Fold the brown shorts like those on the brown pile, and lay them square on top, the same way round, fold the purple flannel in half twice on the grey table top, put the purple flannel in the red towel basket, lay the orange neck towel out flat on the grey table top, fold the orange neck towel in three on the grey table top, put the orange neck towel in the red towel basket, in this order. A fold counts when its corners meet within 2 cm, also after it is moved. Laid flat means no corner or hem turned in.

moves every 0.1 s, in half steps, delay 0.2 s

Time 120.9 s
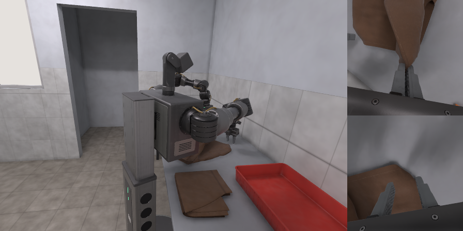C518 R619643538519597516566500424040e600556469 L579614579519598494436517575004e507532594

R478532474495500507500
R482530481495500505500
R487530486
R488528492
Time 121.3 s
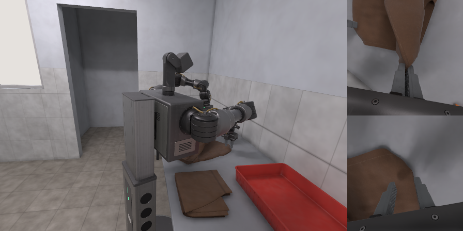C518 R614650531514598513565500424034e603560465 L579613579519598494436517575004e507532594

R493526493
R495522495
R497518496
R500512498
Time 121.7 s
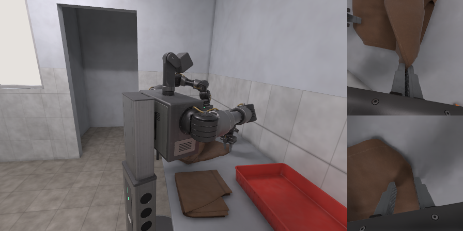C518 R612656529513598512566500424034e604563465 L579614579519598494436517575004e507532594

R498508500
hold
hold
R498502500500500500493
